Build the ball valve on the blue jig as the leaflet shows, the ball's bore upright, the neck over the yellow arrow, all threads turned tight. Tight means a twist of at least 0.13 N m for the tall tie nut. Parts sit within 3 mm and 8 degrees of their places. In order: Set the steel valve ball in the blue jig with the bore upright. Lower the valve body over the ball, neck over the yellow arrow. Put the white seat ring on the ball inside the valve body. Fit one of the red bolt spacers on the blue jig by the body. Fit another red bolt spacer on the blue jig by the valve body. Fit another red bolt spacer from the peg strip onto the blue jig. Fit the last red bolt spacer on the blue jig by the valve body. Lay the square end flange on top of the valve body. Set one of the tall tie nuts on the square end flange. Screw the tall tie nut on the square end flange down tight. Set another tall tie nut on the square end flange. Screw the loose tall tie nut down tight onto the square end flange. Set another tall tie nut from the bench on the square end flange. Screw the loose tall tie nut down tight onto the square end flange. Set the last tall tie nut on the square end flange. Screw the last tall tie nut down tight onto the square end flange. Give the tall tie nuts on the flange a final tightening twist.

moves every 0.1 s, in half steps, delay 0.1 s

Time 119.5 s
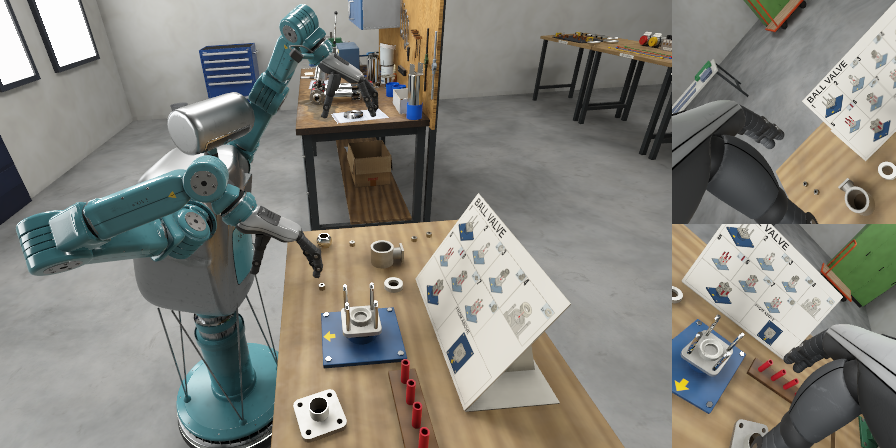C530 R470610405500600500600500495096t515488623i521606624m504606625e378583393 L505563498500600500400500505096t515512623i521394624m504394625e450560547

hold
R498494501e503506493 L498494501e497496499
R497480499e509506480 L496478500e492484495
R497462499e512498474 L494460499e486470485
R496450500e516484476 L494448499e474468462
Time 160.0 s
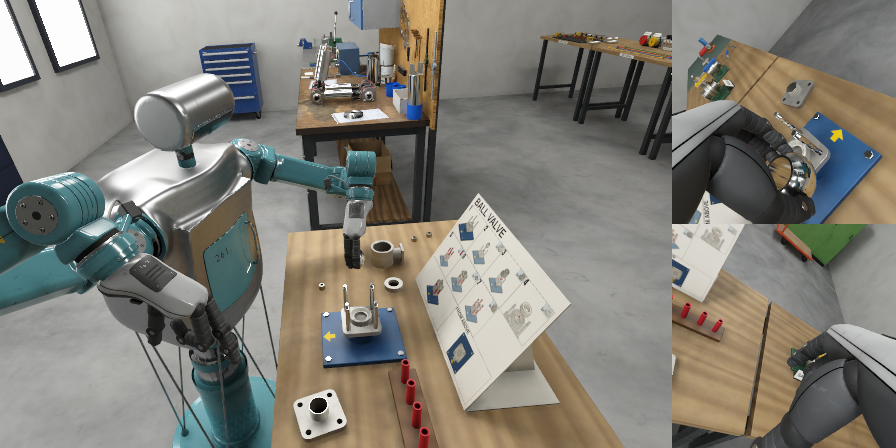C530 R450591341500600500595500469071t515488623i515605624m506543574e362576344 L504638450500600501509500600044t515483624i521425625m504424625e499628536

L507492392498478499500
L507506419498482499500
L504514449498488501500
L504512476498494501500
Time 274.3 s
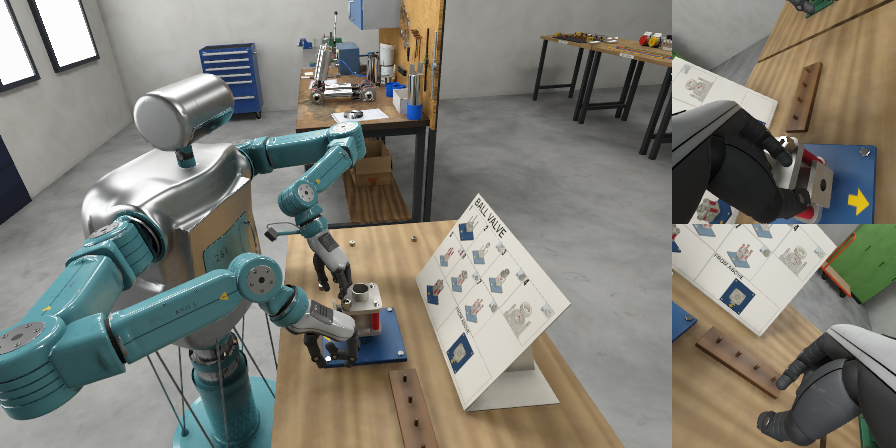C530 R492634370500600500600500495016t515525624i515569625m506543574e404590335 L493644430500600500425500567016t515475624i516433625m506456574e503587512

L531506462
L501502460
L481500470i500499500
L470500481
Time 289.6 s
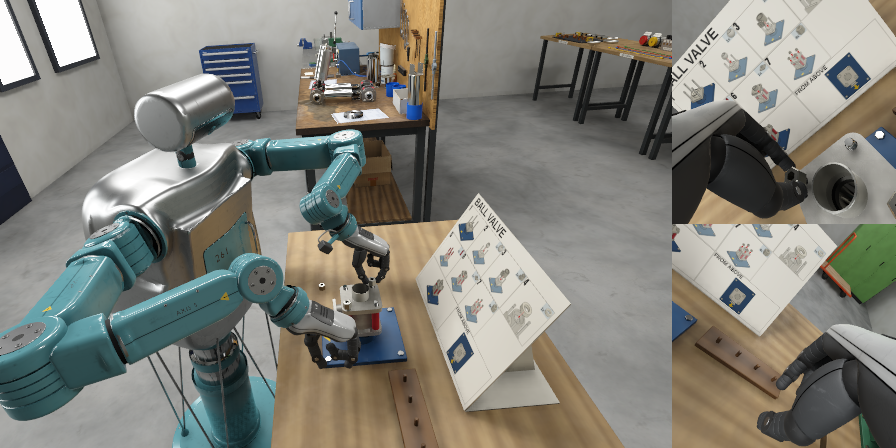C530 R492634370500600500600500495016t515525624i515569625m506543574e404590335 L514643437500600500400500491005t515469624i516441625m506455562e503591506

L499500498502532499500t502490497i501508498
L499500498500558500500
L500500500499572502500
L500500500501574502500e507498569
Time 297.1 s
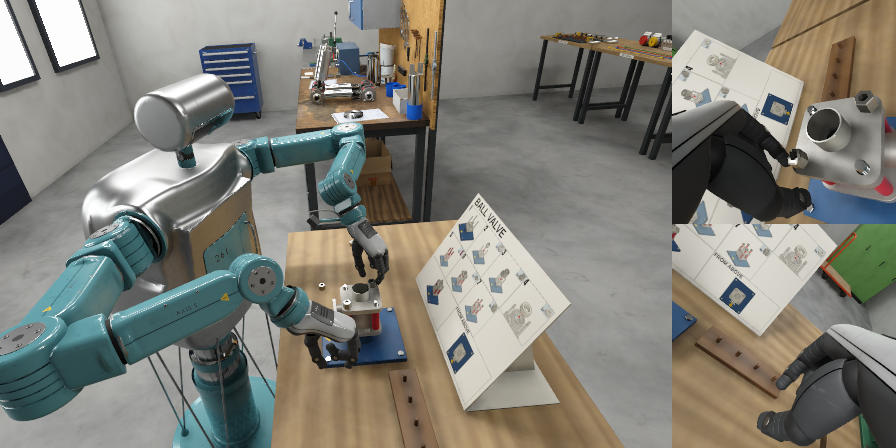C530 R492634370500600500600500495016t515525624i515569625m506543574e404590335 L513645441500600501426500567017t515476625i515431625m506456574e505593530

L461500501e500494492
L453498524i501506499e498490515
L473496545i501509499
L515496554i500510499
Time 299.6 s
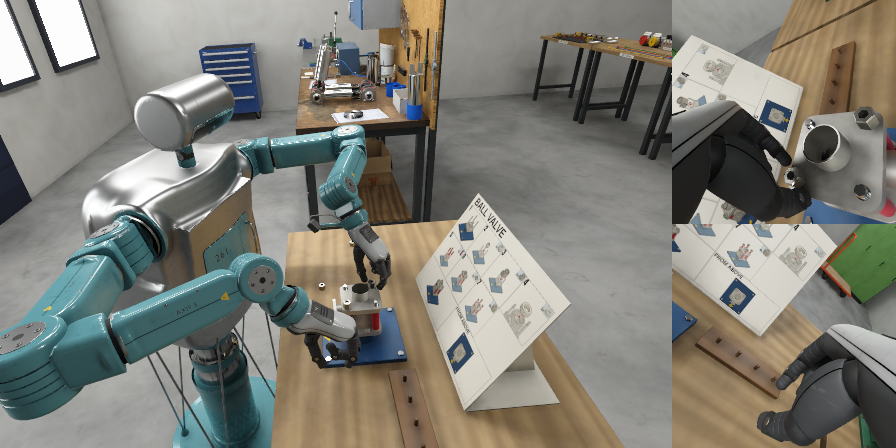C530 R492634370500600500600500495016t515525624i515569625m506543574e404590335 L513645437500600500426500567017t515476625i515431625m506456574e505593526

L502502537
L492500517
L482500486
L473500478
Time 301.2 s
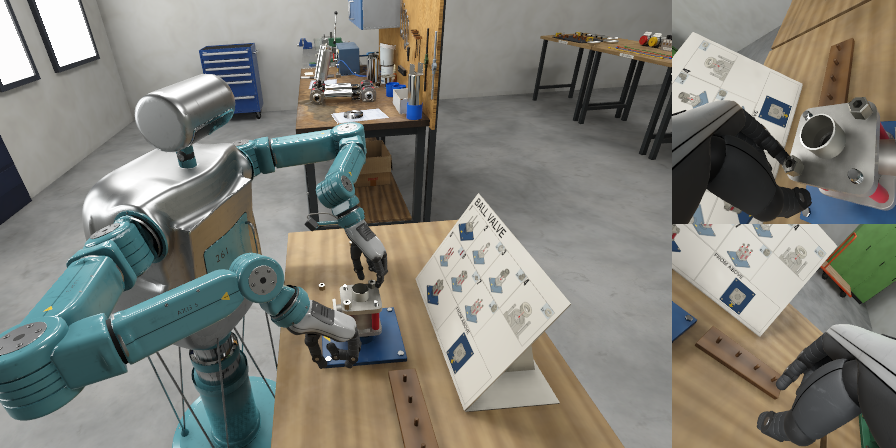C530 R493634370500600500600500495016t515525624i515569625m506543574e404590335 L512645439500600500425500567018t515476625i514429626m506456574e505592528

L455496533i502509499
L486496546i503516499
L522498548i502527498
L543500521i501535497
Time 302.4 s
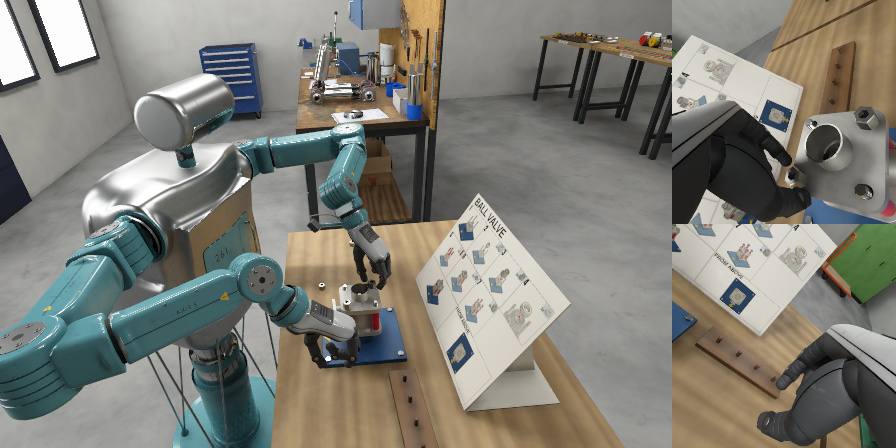C530 R492634370500600500600500495016t515525624i515569625m506543574e404590335 L514645437500600500426500567017t515475625i515430626m506456574e505592526

L498500501500486500500
L500500500500462500500
L499500498500434500500t500494500i500507500
L499500498500410500500
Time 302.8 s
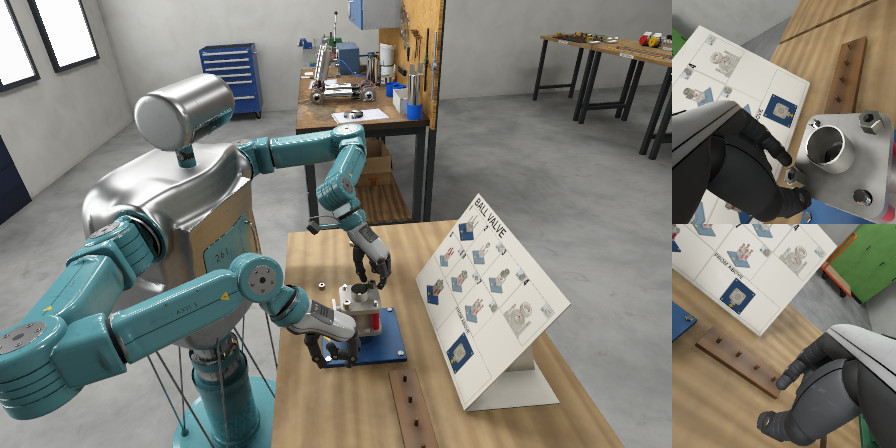C530 R492634370500600500600500495016t515525624i515569625m506543574e404590335 L513645437500600500418500557017t515476625i515431626m506456574e505592524

L500500500501420498500t500494500i500507500e492492427
L500500500501456498500t500496499i500505499
L501500502500484500500t501489497i502512496m500500498
L501502502t500497500i500501500m500500501
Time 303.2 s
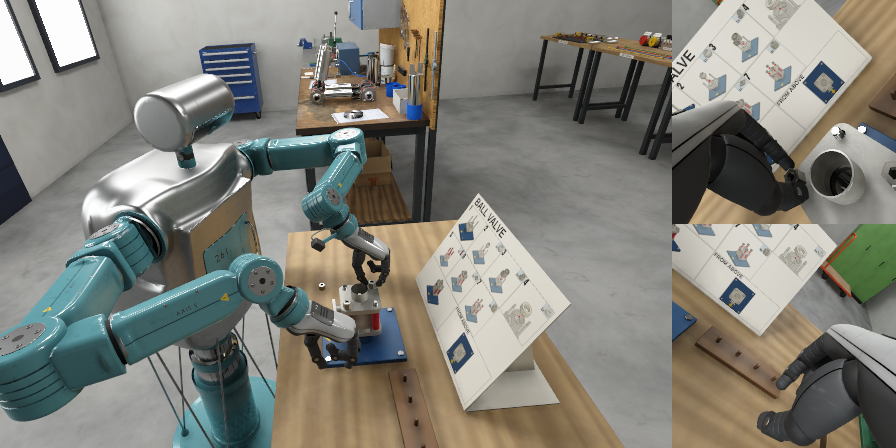C530 R492634370500600500600500495016t515525624i515569625m506543574e404590335 L513645437500600500401500512008t515470625i515438626m506456574e504591511

Lt500499500i500501500m500500501
Lt500496499i501505499m499500500
L500502500t501487496i503515495m500500497
Lt502476490i505525489
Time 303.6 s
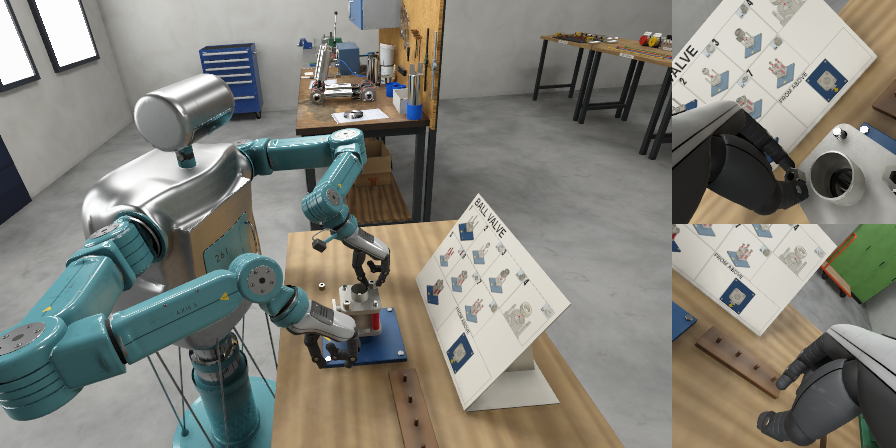C530 R492634370500600500600500495016t515525624i515569625m506543574e404590335 L513645437500600500400500509006t516469625i516439626m506456574e504591511

Lt503468485i506531484m500500497
Lm500500497
L500500500500514500500t503469486i506531484m500500497
L500500500500536500500m500500497
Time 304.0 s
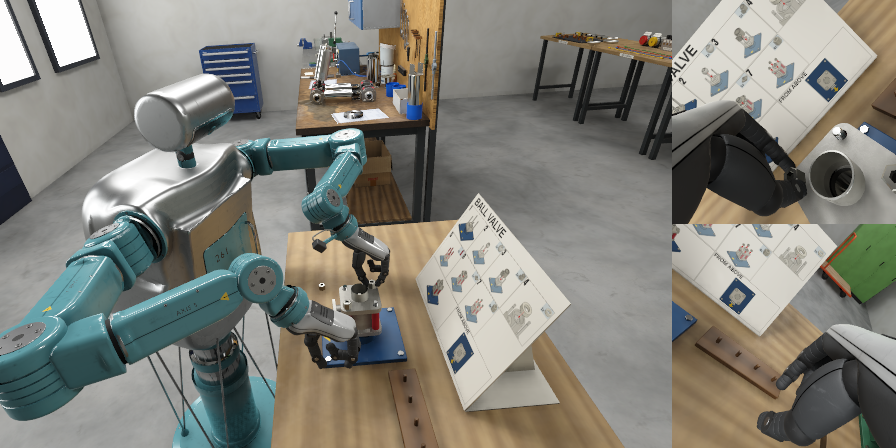C530 R492634370500600500600500495016t515525624i515569625m506543574e404590335 L513645437500600500400500509003t516467624i516441625m506456570e504591511

L500500500500552500500m500500497
L500500500500558500500
L500500500500560500500t504469486m500500497e502498553
L500500500500560500500
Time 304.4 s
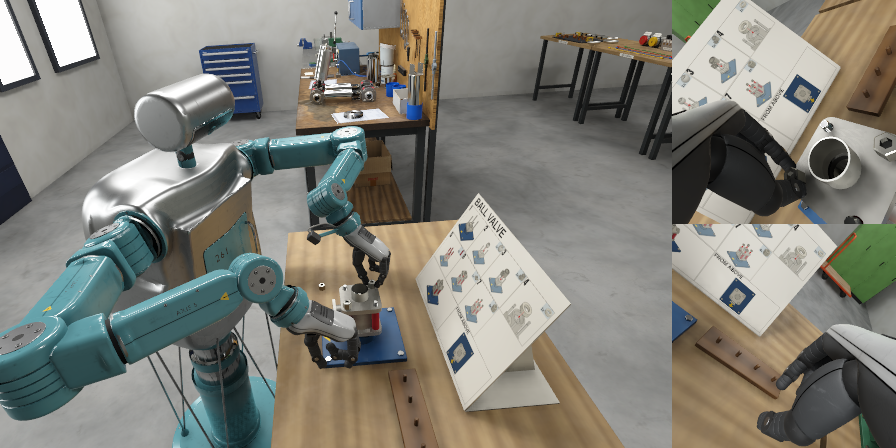C530 R492634370500600500600500495016t515525624i515569625m506543574e404590335 L513645437500600500409500540003t515467624i516441625m506456567e505592519

L501500502500546500500m500500497
L501500502500522500500
hold
Lt504469486m500499499
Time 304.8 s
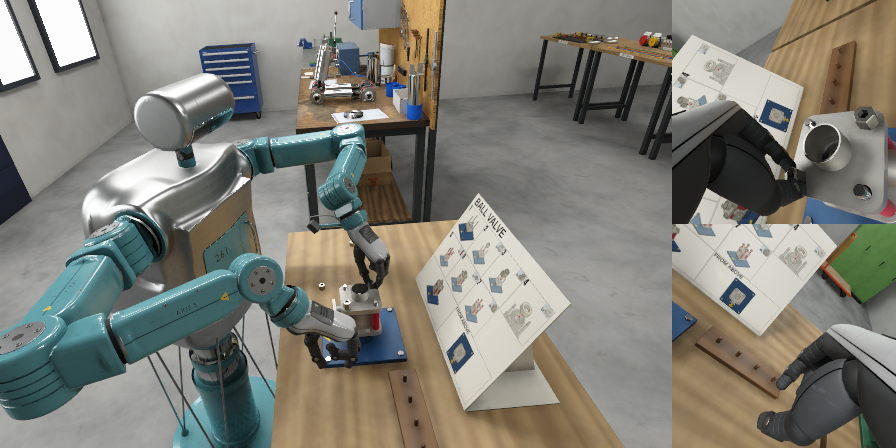C530 R492634370500600500600500495016t515525624i515569625m506543574e404590335 L513645437501600500425500567003t515467624i517441625m506456564e505592526

hold
L500500500500504500500
L500500500501528502500
L500500500501552502500
L501500502500564500500
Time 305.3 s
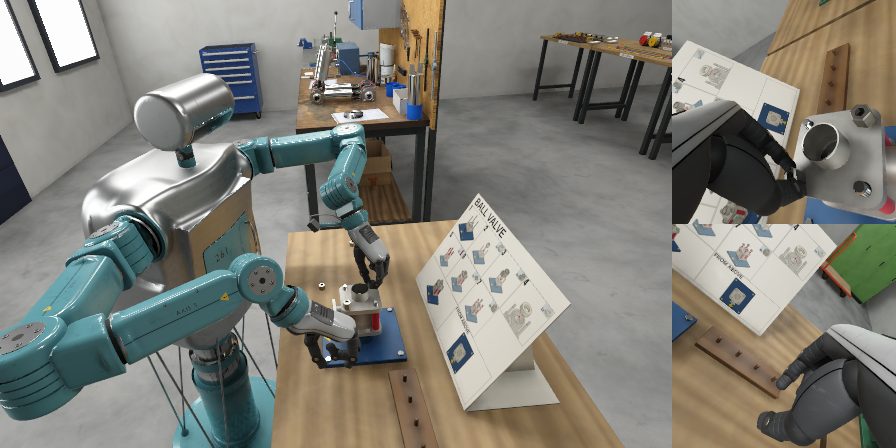C530 R492634370500600500600500495016t515525624i515569625m506543574e404590335 L513645437500600501432500573004t515467624i516441625m506455563e505593528

L501500502500568500500
L500500500500568500500
L500500500500564500500
L500500500500542500500
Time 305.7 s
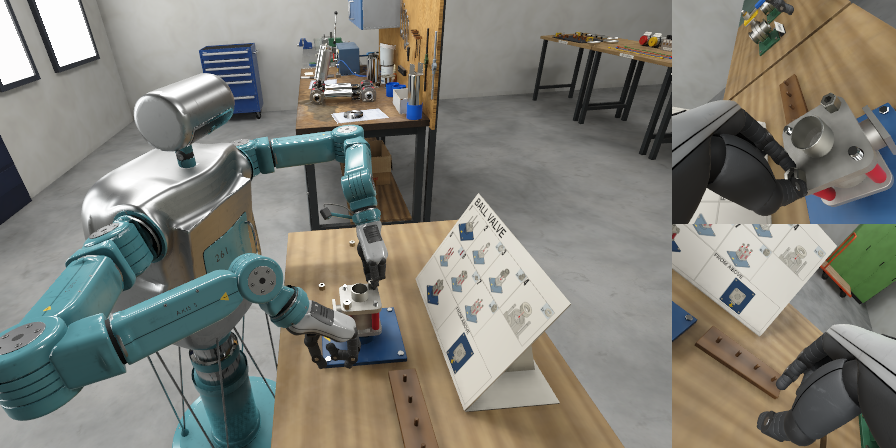C530 R492634370500600500600500495016t515525624i515569625m506543574e404590335 L513645437500600501473500596004t517467624i516441625m506455563e505595532

hold
hold
hold
hold
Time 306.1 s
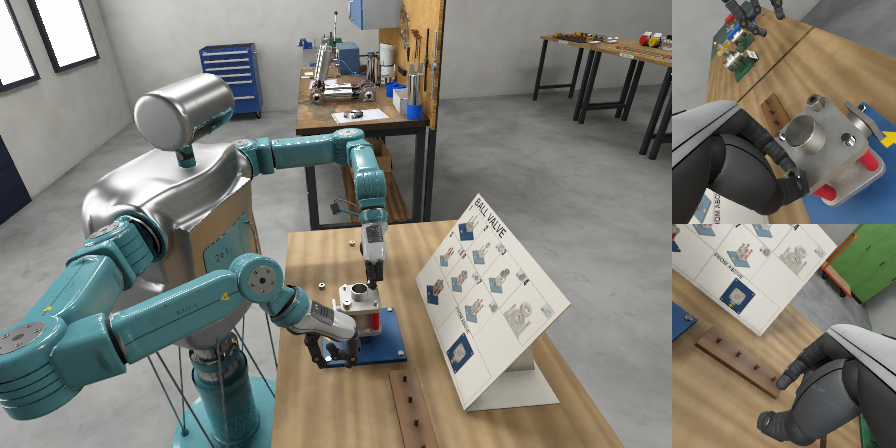C530 R492634370500600500600500495016t515525624i515569625m506543574e404590335 L514645437500600500491500600004t518467624i516441625m506455563e505597532

hold
L499500502
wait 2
L499500502500518500500
L499500502500534500500
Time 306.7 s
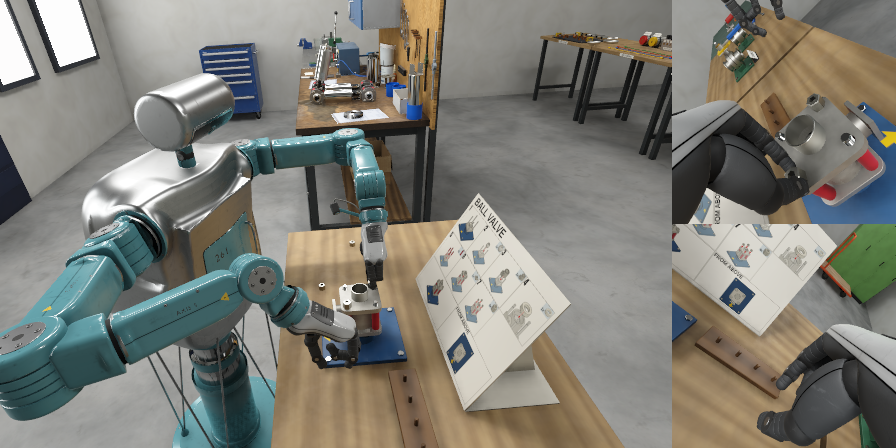C530 R492634370500600500600500495016t515525624i515569625m506543574e404590335 L514645437501600500492500600004t518466624i516441625m506455563e505597532

L499500502501540502500
L499500502501540502500t499470486e502508485
L498500501500526500500
hold
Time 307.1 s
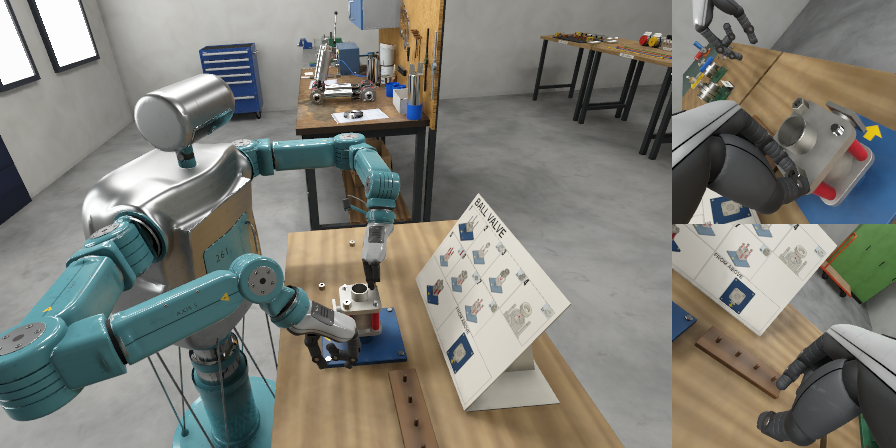C530 R492634370500600500600500495016t515525624i515569625m506543574e404590335 L514645437500600500518500598003t520466624i516441625m506455563e505600530

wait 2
Lt498477491i505525489
Lt499492497i502509497
Lt500501500i500499500
Lt500501500i500499500
Lt500502500i500499500
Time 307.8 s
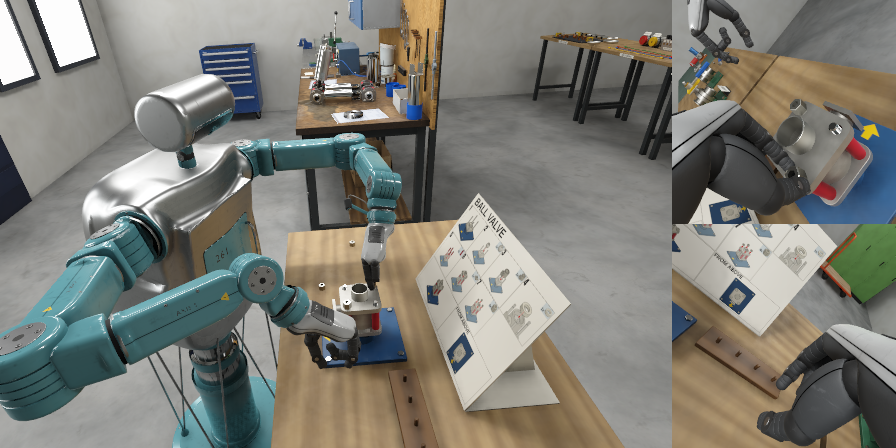C530 R492634370500600500600500495016t515525624i515569625m506543574e404590335 L514645437500600500520500598005t520467624i515439626m506455563e505600529

Lt500502500i500499500
Lt499505500i500495500m500500502
Lt498505500i500494499m500499504
Lt497504500i500493499m500500505
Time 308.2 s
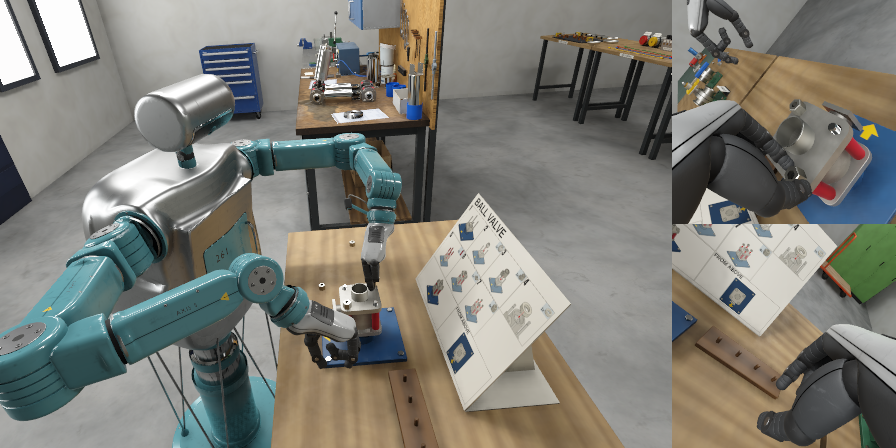C530 R492634370500600500600500495016t515525624i515569625m506543574e404590335 L513645437500600500520500598009t520469624i515437626m506455563e505600529

L498500501t497502500m500501506
Li500495500m500500504
Li500496501m500500502
L497498497500496500500t499500500i500496501m500500502
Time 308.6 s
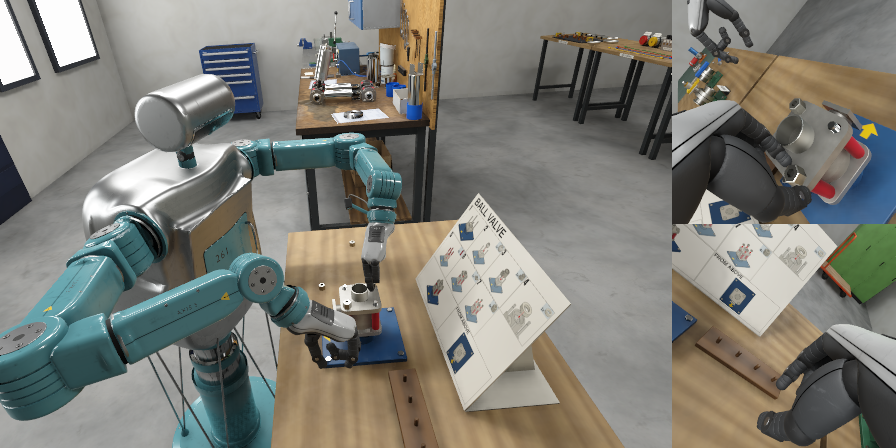C530 R492634370500600500600500495016t515525624i515569625m506543574e404590335 L514645437500600500520500598015t516474624i515432624m506456570e505600530

L497498497500466500500m500500502
L498500499500432500500m500500502
L498500501500416500500i500501500m500500502
L498500501500414500500i500503500e500498500
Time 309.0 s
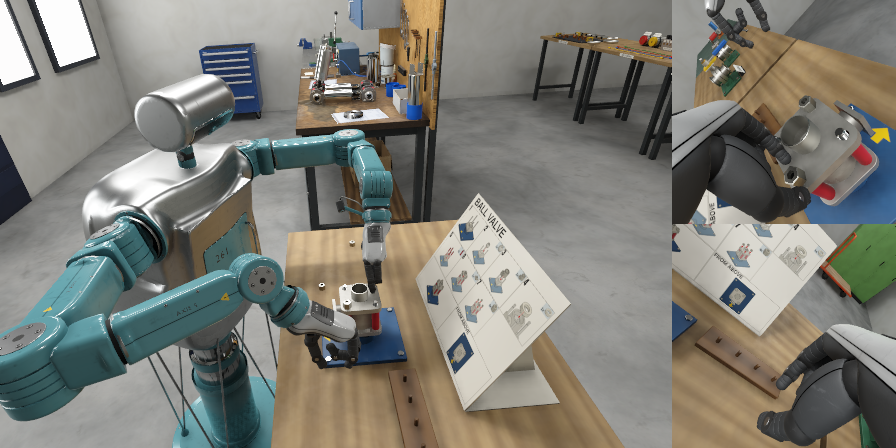C530 R492634370500600500600500495016t515525624i515569625m506543574e404590335 L513645437500600501503499600017t516474624i515429625m506455572e505597532

L500500500500412500500t500498500i500502500m500501502e503524481
L501500498500402500500t500496500i500507500
L501498498499402498500i500505500
L501496498498434499500t500497500i500505500
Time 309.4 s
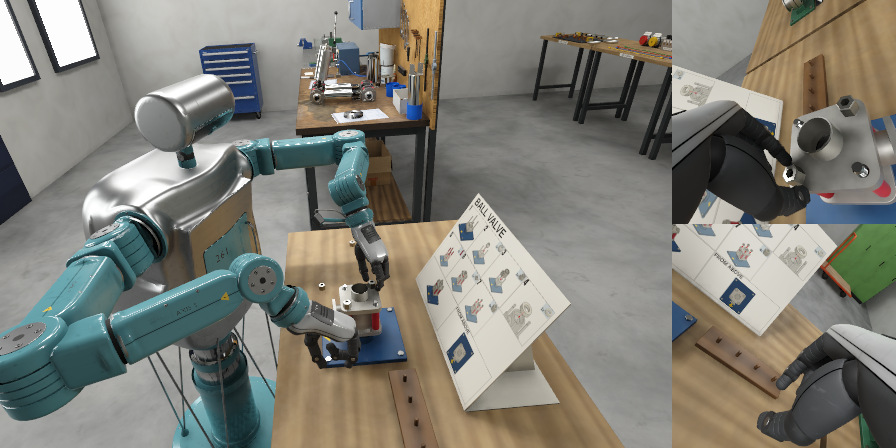C530 R492634370500600500600500495016t515525624i515569625m506543574e404590335 L513645437499600501436499576014t516472624i515432625m507456574e505597529

L502498499499472498500t499497500i500505500
Lt499497500
L500502500t500497499i500504499
L500502500500500500500t501489497i502511496m500500497
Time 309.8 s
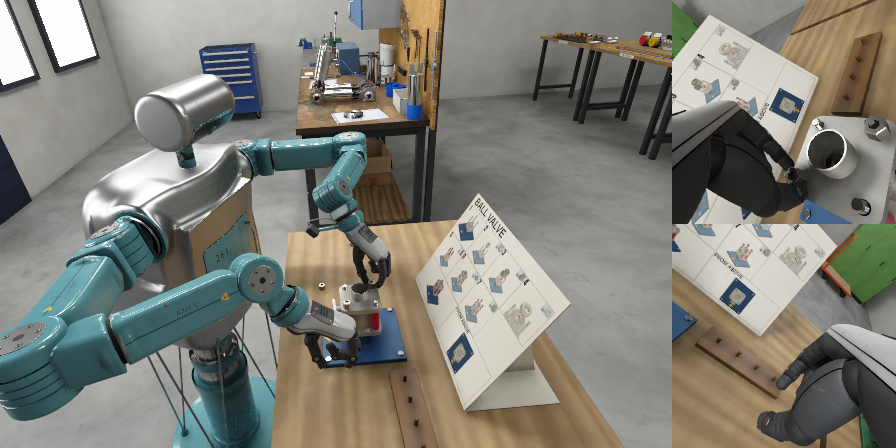C530 R492634370500600500600500495016t515525624i515569625m506543574e404590335 L513645437500600500416500554007t515469624i515438626m507457574e505597523

Lt502480493i504520492
Lt503470487i505528486m500500497
L498500501500510500500i505528486m500500497
L498500499500530500500t502470487i504529486m500500497
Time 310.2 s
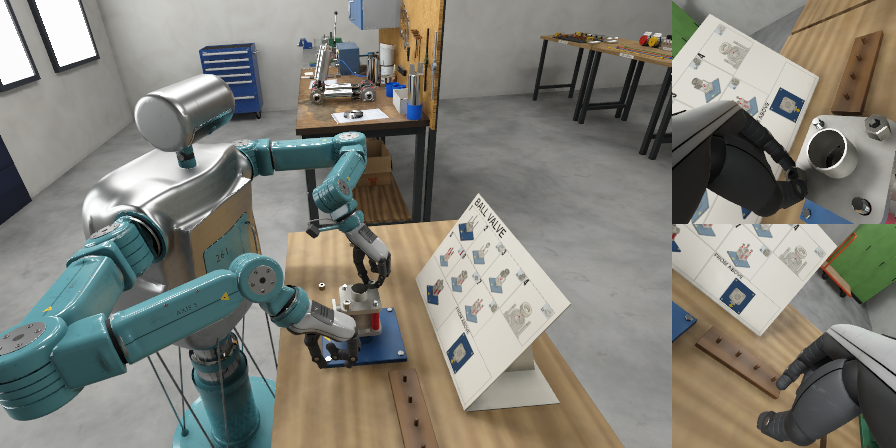C530 R492634370500600500600500495016t515525624i515569625m506543574e404590335 L513645437501600500416500554004t516467624i517440625m507456571e505597523

L499500498501544502500t502471487m500500497
L499500498501550502500m500500497
L498500499498540501500
L498500499498520501500t498471487m500500497
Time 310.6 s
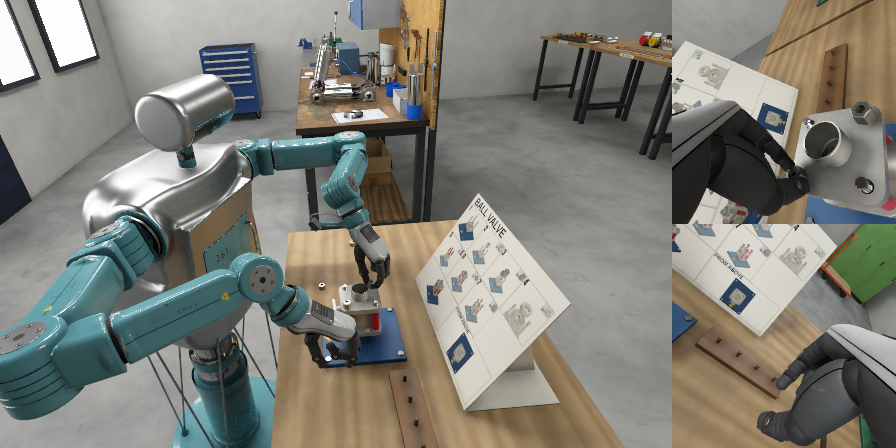C530 R492634370500600500600500495016t515525624i515569625m506543574e404590335 L514645437500600501433499574003t520466623i516440625m507456568e505598528

hold
L497500497500502500500t496472487i506530485m500500497
hold
L497500497500504500500
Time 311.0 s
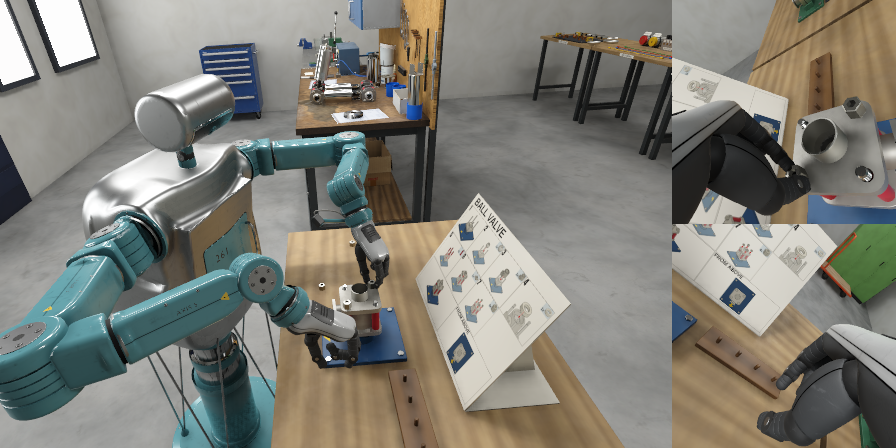C530 R492634370500600500600500495016t515525624i515569625m506543574e404590335 L514645437500600500439500580003t521466623i516440625m507456564e505599530

L497500497500522500500m500499499
L497500497500538500500e498496515
L497500497500530500500
Lt494472487
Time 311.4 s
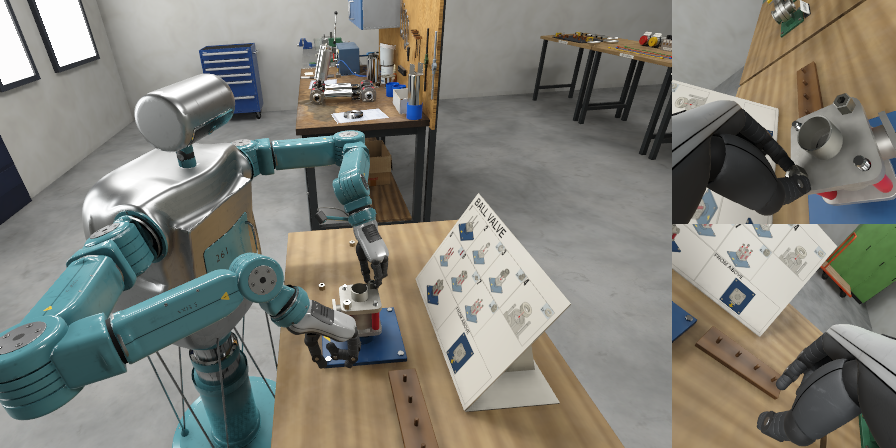C530 R492634370500600500600500495016t515525624i515569625m506543574e404590335 L514645437501600500453500588004t521466623i516440625m507455563e505599531

hold
L508500506
hold
L508496506
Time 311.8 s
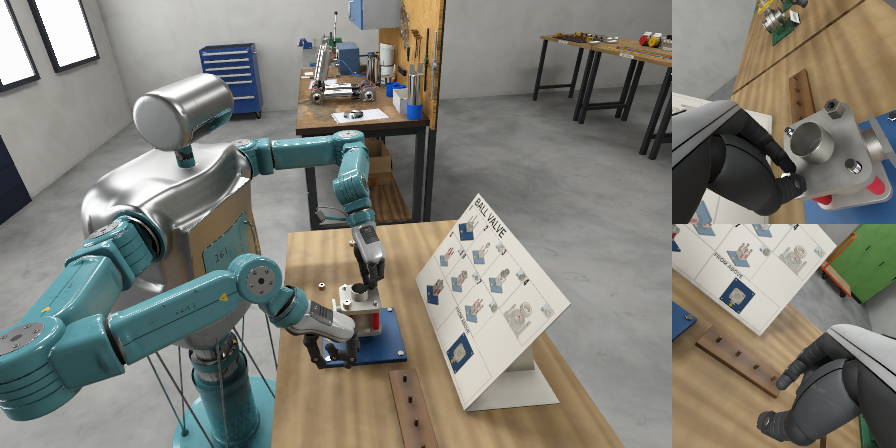C530 R492634370500600500600500495016t515525624i515569625m506543574e404590335 L512645436500600500457500590000t517464623i516444624m507455563e505598531

L505492505502498499500
L505484503
L507476504
L510468506t497475489i505527486
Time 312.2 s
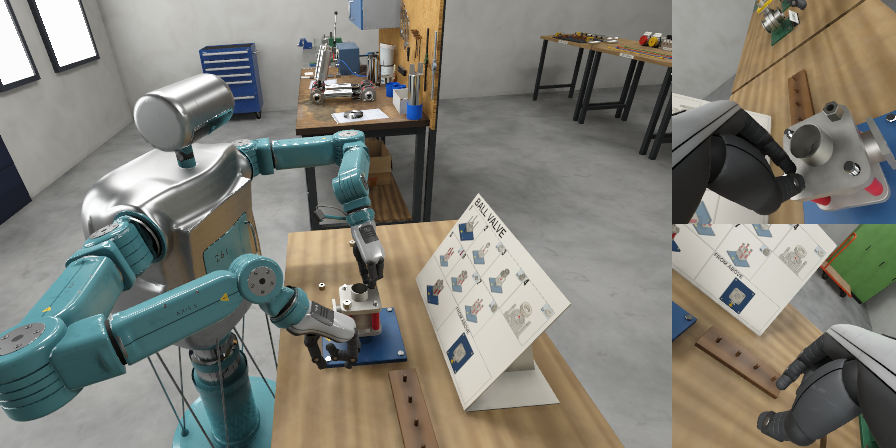C530 R492634370500600500600500495016t515525624i515569625m506543574e404590335 L511643435500600500457500590000t517459621i517447623m507455563e505598531

L512468507t502478490i505523488
L503476503500494500500t504483492i504519490m500500501
L500488500500484500500t502496498i501505497m500502503
L502496499500470500500t500513503i499489502m499500506
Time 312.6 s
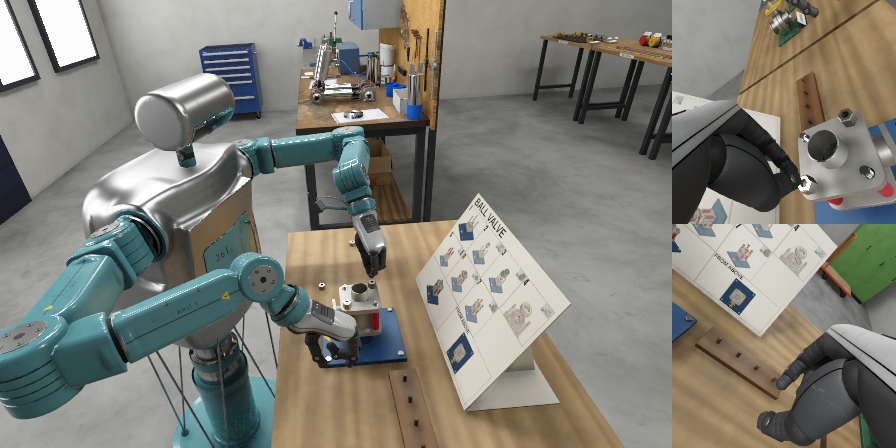C530 R493634370500600500600500495016t515525624i515569625m506543574e404590335 L513638436500600500453500588000t516457621i517448623m507455563e505595531

L505500503500458500500t499518504i498483503m499501507
L503500503500456500500t499516503
L502500501500464500500i499492501m500500502
L500500500500478500500m500500502
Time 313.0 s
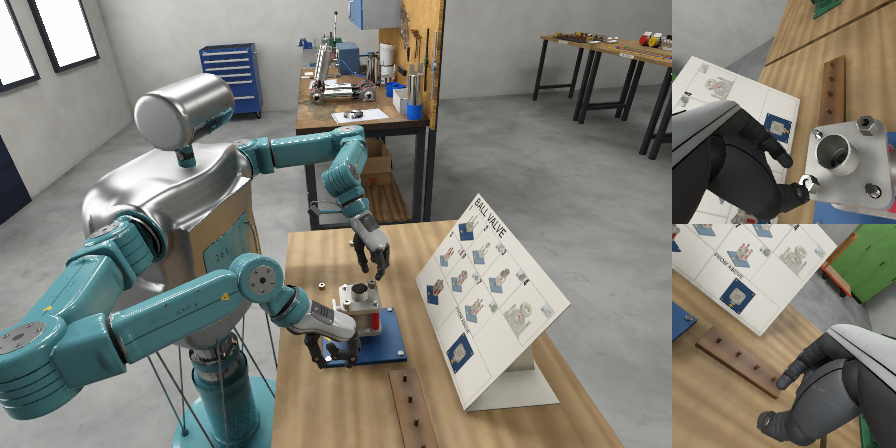C530 R492634370500600500600500495016t515525624i515569625m506543574e404590335 L513638437500600500430500572014t515473624i515432625m506457571e505594528

L500500500500490500500m500500502
Lm500500502
Lm500500502
Lm500500502
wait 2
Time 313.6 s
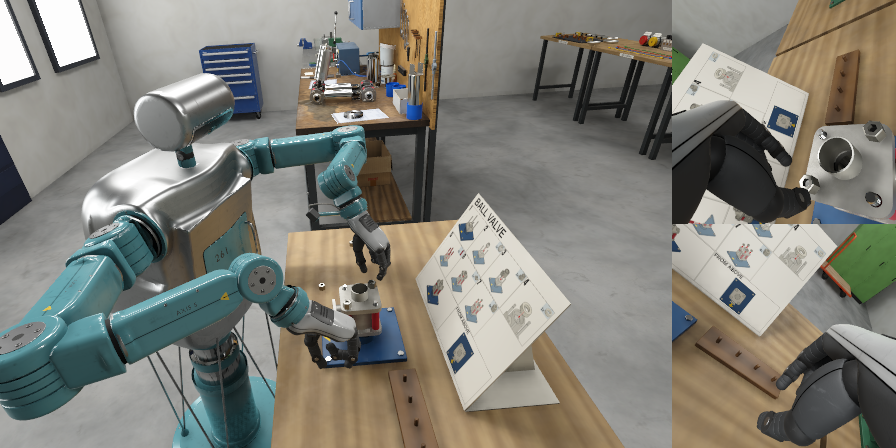C530 R492634370500600500600500495016t515525624i515569625m506543574e404590335 L513638437500600500425500567016t515475624i515431625m506457574e505593526

L500502500502492499500e500490492
L500502500502482499500
L500502500500478500500
L500502500500476500500
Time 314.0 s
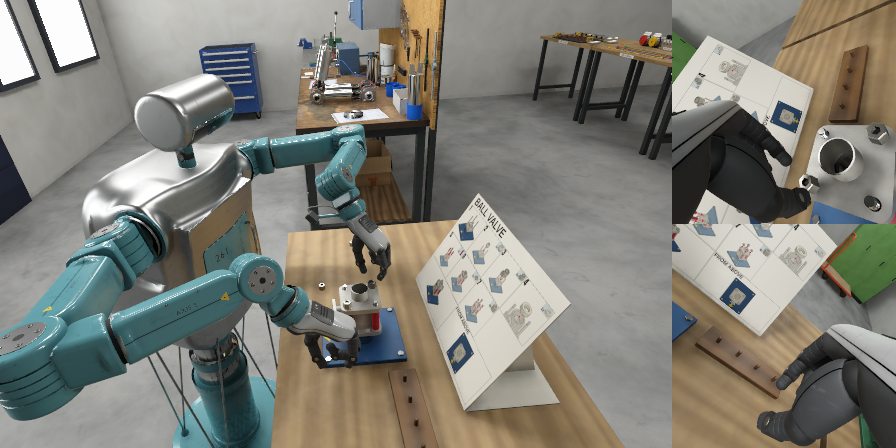C530 R492634370500600500600500495016t515525624i515569625m506543574e404590335 L513638437500600501420500560016t515475624i515431625m506457574e505592525

L501504502500476500500
L500502500500476500500
L500502500500476500500
L500502500500476500500
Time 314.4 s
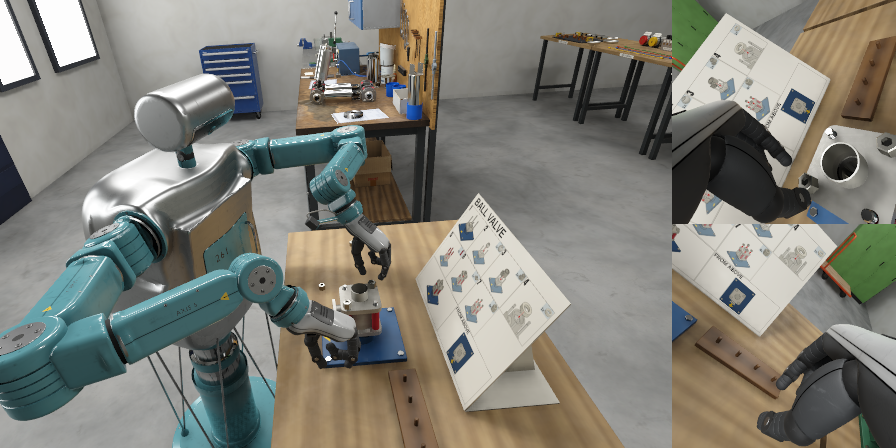C530 R492634370500600500600500495016t515525624i515569625m506543574e404590335 L513639437500600500412500547016t515475624i515431625m506457574e505592521

L500504500500476500500
L500504500500476500500
L500502500500476500500
L500502500500476500500
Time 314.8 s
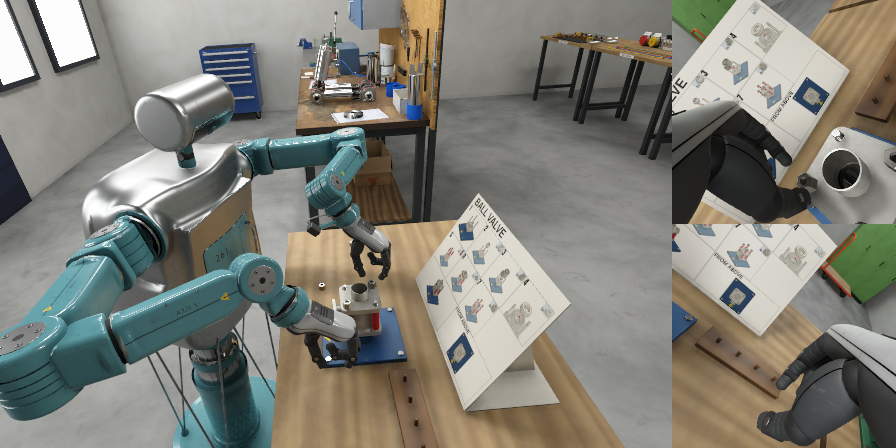C530 R492634370500600500600500495016t515525624i515569625m506543574e404590335 L513639437500600500405500531016t515475624i515431625m506457574e505592517

L500502500502476499500e496490478
L500504500502476499500
L499502498500476500500
L500504500500476500500
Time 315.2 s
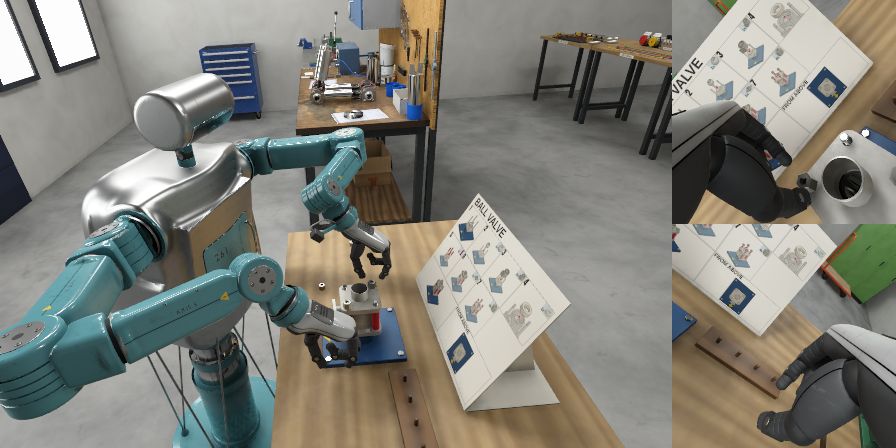C530 R492634370500600500600500495016t515525624i515569625m506543574e404590335 L513640437500600501401500511016t515475624i515431625m506457574e504591512

L500502500500476500500
L500502500500476500500
L500502500500476500500e495486481
L500504500500476500500e492474479
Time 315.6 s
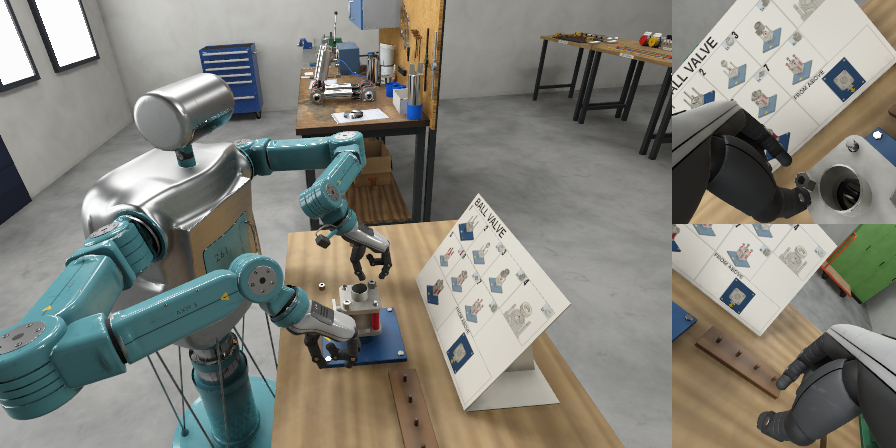C530 R492634370500600500600500495016t515525624i515569625m506543574e404590335 L513641437500600500400500493016t515475624i515431625m506457574e503592508

L499504498499476498500e490470478
L500502500499476498500e490474480
L500504500500478500500
L500508500501482502500e493490481
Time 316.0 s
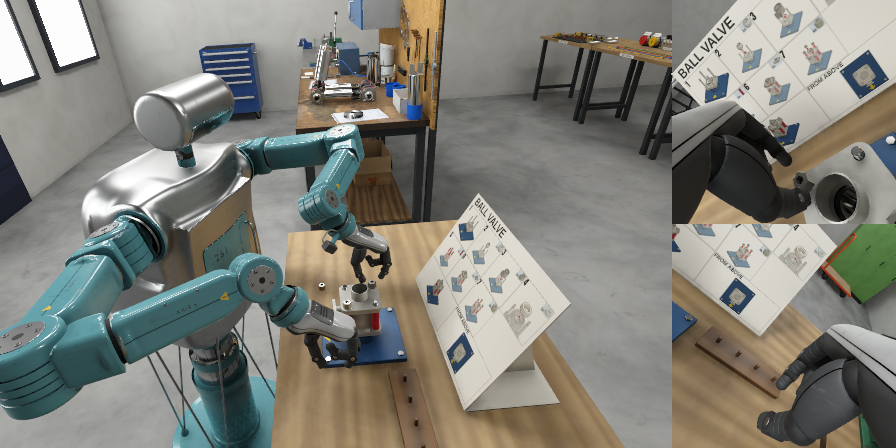C530 R492634370500600500600500495016t515525624i515569625m506543574e404590335 L513641437500600500402500478016t515475624i515431625m506457574e501586503

L500516500500490500500e494490487
L500520500e496492495
L498516501500498500500
hold
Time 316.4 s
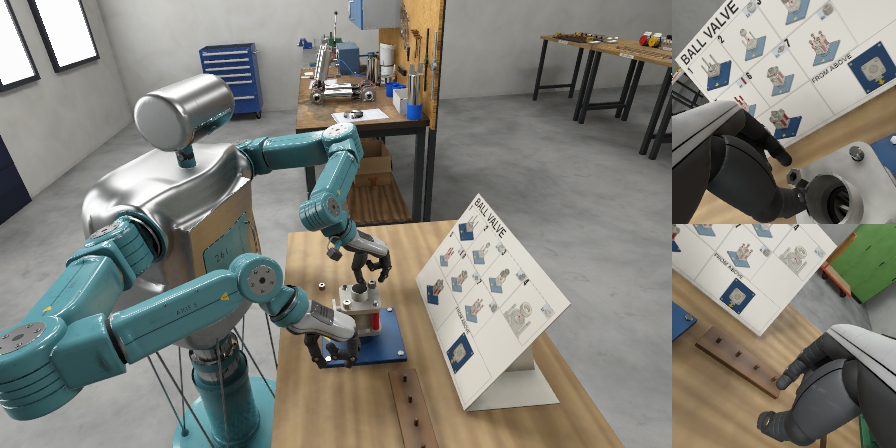C530 R492634370500600500600500495016t515525624i515569625m506543574e404590335 L513644437500600500405500469016t515475624i515431625m506457574e500584500

hold
hold
Lt501498500i500503500
Lt501496500i500505500
Lt501496500
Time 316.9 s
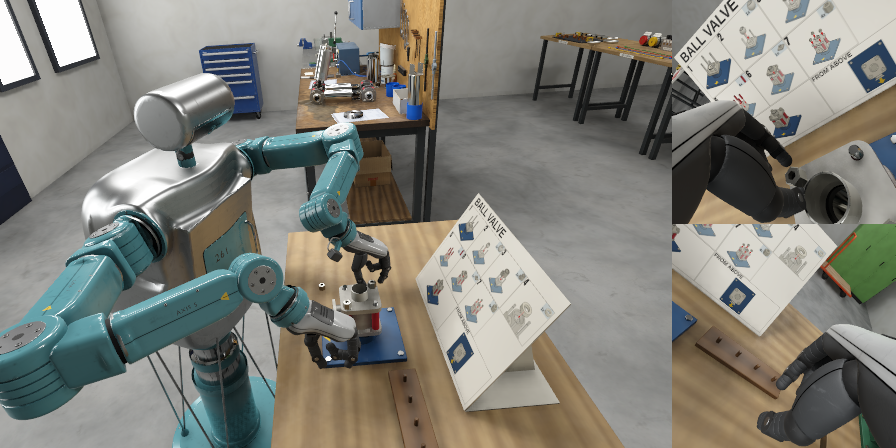C530 R492634370500600500600500495016t515525624i515569625m506543574e404590335 L513645437500600500405500469014t515474624i515432625m506457574e500584500

Lt500496500i500505500
Lt500496500i500504500
hold
Lt501494499i501507498m500500499
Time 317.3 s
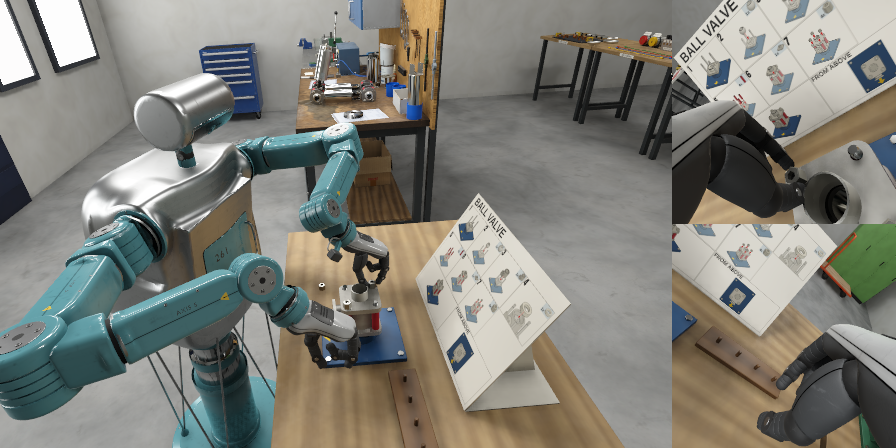C530 R492634370500600500600500495016t515525624i515569625m506543574e404590335 L513645437500600500405500469007t515469624i515438626m506457574e500585500

Lt501487496i502515495m500500497
Lt502482494i503519493
Lt502484494i503516494m500500497
L500502500t502480493i504520492m500500497
Lt503471487i506529486m500500497
L502500499500504500500t502470487i505530485m500500497
L501500498500518500500t502469486i505530485m500500497
